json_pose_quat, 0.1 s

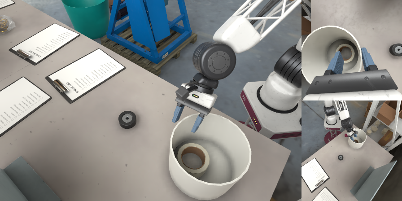R 654 354 203, 39 48 -79, 78 -62 0, 50. Camera 786 680 722, -6 -63 -78, -99 10 -1
{"arm": {"position": [0.654, 0.354, 0.203], "rotation": [0.141, -0.851, -0.411, -0.295], "gripper": 0.050}}

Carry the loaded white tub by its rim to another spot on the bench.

{"arm": {"position": [0.656, 0.352, 0.202]}}
